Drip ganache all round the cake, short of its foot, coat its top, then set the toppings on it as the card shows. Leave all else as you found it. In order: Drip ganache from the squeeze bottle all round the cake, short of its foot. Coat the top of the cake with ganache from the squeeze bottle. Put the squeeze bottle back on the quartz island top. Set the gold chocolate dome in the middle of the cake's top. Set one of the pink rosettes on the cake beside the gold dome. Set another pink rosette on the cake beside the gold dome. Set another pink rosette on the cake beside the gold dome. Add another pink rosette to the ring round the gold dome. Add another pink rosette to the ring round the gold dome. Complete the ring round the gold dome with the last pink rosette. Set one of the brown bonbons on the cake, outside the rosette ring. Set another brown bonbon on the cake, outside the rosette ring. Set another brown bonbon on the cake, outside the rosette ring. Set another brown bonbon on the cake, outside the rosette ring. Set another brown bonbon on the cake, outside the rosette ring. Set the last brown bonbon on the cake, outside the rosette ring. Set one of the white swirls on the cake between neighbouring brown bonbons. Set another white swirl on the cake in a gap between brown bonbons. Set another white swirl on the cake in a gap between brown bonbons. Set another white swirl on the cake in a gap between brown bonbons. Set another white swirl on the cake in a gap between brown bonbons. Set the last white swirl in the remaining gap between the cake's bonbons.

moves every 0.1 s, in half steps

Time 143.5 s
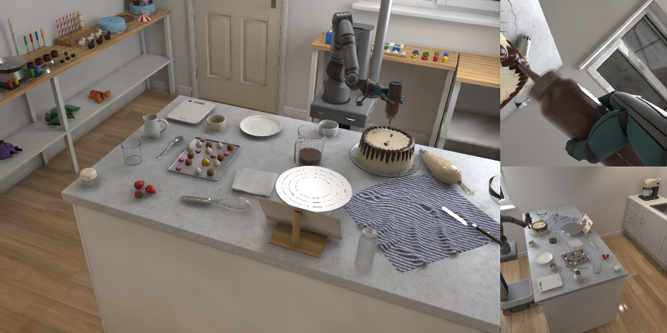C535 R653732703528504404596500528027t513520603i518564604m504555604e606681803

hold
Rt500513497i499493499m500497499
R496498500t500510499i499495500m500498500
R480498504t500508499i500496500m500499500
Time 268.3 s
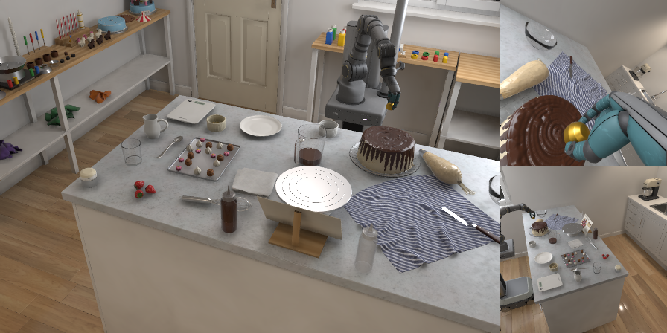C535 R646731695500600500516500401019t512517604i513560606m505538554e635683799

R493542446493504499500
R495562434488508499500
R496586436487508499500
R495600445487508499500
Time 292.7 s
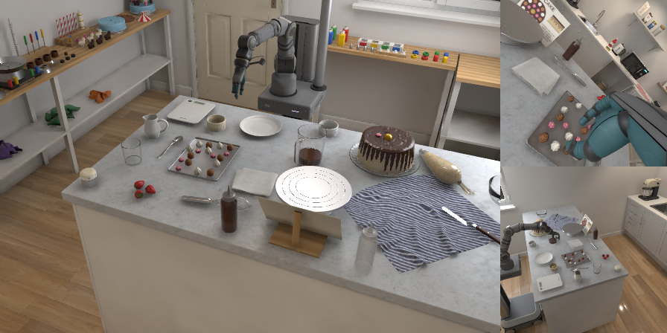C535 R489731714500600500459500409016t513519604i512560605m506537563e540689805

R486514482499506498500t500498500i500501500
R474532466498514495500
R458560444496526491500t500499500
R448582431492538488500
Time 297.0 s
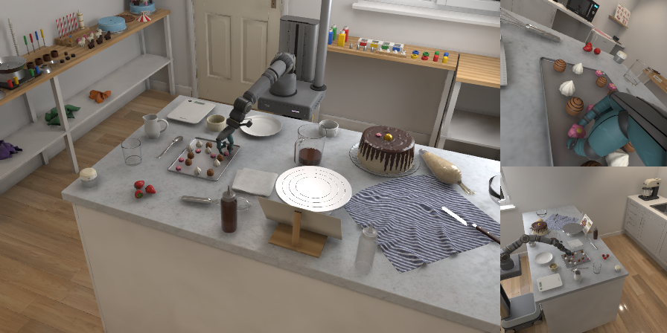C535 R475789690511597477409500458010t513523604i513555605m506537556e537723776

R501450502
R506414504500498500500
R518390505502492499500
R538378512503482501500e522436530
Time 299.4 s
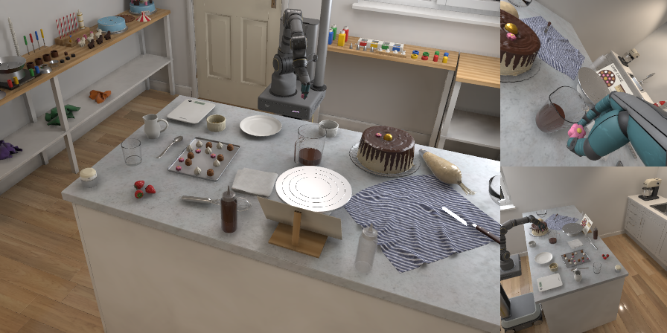C535 R558731715500600500515500401010t513523604i513555605m506537555e550683819

hold
hold
hold
B500503500
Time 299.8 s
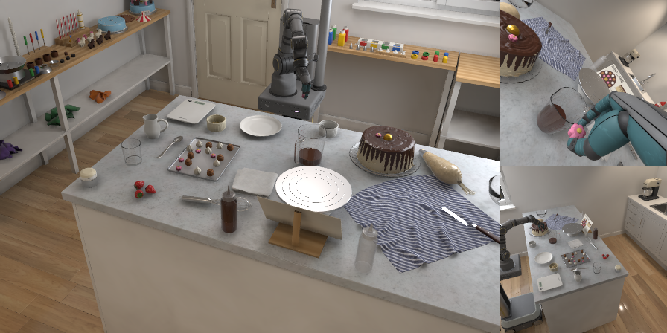C535 R559731715500600500515500401010t513523604i513555605m506537555e550683819

B499510500
B497521500
B495533500
B494544500
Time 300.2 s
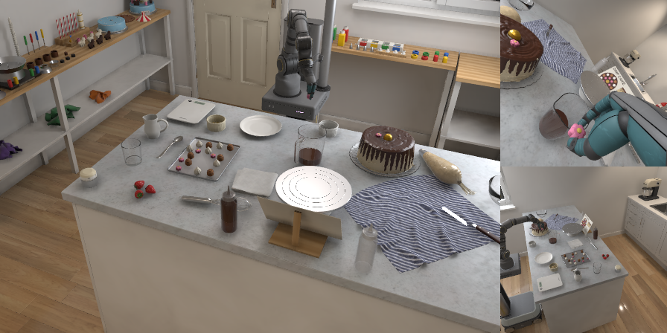C535 R566731713500600500515500401010t513523604i513555605m506537555e558683817

B493552501
B492558501
B491563500
R500500500 B491567500
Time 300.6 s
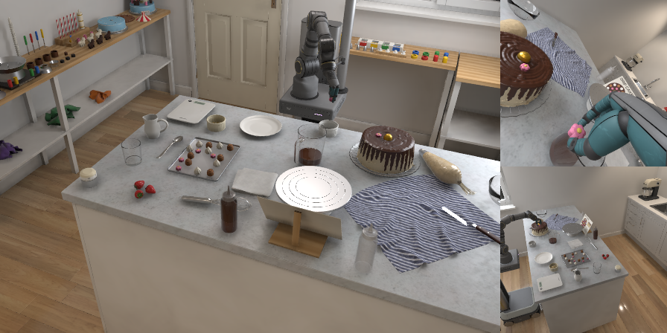C535 R590731707500600500515500401010t513523604i513555605m506537555e581683810

B491568501
B492566501
B492563500
B492557500
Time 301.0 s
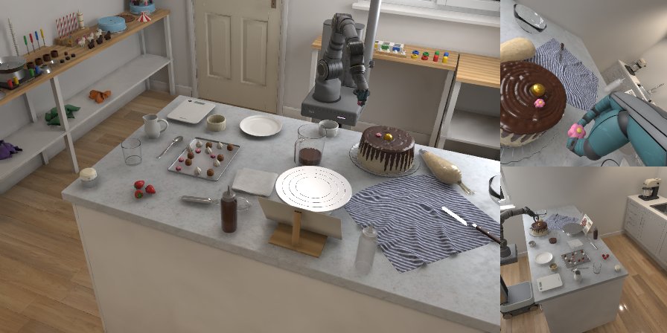C535 R618731699500600500515500401010t513523604i513555605m506537555e609683803

B493550500
B494542500
B496532500
B497520501
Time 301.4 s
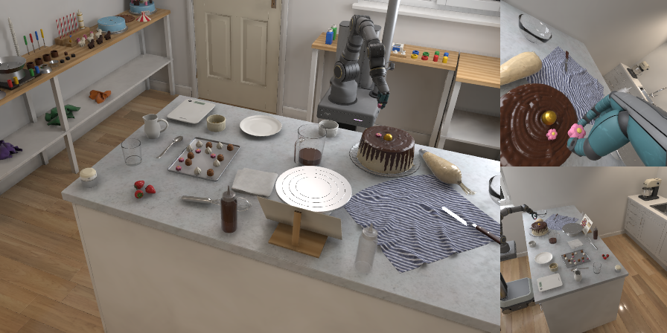C535 R636731694500600500515500401010t513523604i513555605m506537555e626683798

B499509501
hold
hold
hold
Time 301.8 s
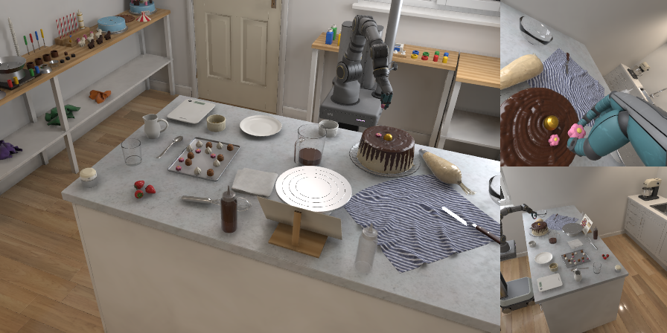C535 R638731694500600500516500401010t513523604i513555605m506537555e629683798

hold
R496508480502492495500
R492520458502482490500
R488536433505466482500
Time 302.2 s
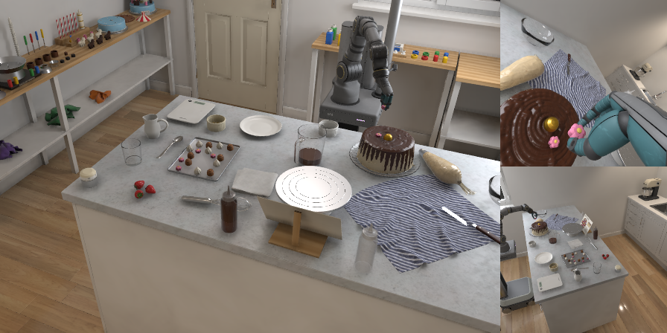C535 R638732692502600501519500402010t513523604i513555605m506537555e629684795

R488550420508452474500
R486568419510442469500
R486584425511440466500
R488602444509452472500
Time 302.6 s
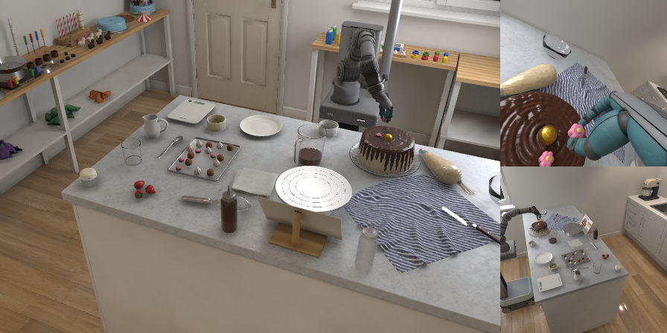C535 R637741680514599509545502411010t513523604i513555605m506537555e626694775

R491610465506466480500
R495600483503482488500
R498578495
R497548499
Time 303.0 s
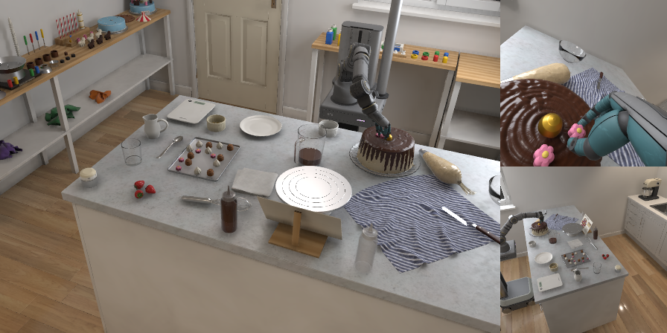C535 R636757675521597515557500418010t513523604i513555605m506537555e621704765

R498524501
hold
hold
hold
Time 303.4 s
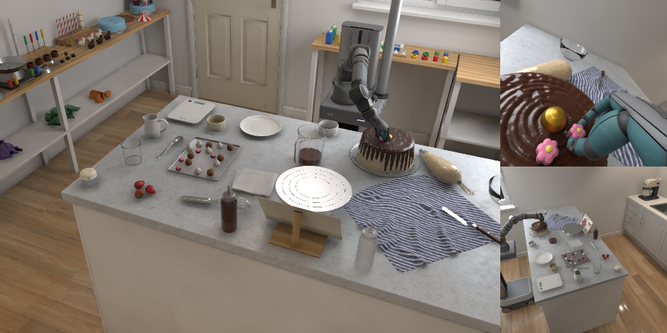C535 R636760675521597515558500418010t513523604i513555605m506537555e621705765

hold
R498500501t500503499i501496499
Rt500501500i500499500
R498502501t500499500i500501500
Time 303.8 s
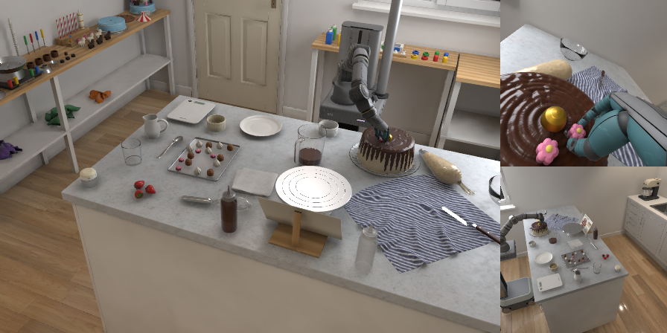C535 R636760675521597515558500418011t513522604i513555605m506537555e621705765

R498498501t500498500i500502500
R498486501t500498500i500502500
R496470502t500498500i500502500
R491446504i500503500m500500501
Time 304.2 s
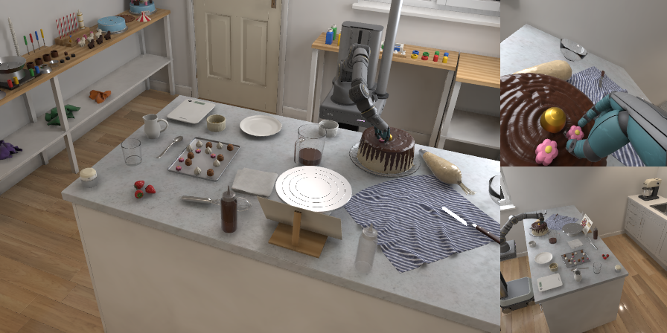C535 R636759675521597515558500418014t512520604i513557605m506537555e621705765

R477428508500502500500m500500504
R450422520499510503500t500499500m500500505
R418426532497520503500m499500505
R392438544498530505500m499500504
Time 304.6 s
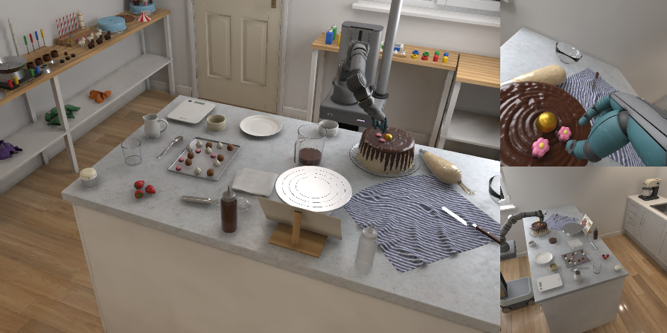C535 R630748677521597513554500416016t512520604i513560605m506537559e620701768

R380448549496538506500
R374458552497546508500
R370464553498552510500m500500501e501452565
R369468554499556512500
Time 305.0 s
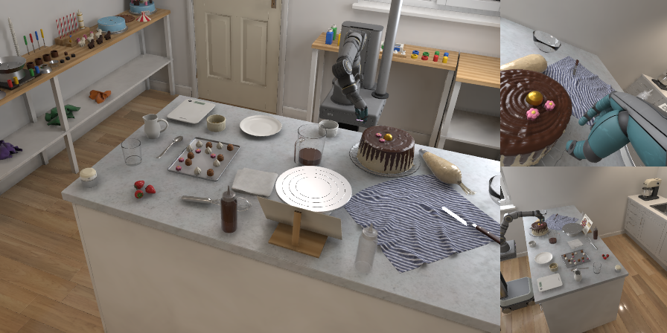C535 R611741685519598507534500406016t512519604i513560605m505537561e618692779

R369472554499560512500
R369474554499562512500
R368476552499562513500
R370478551500564515500
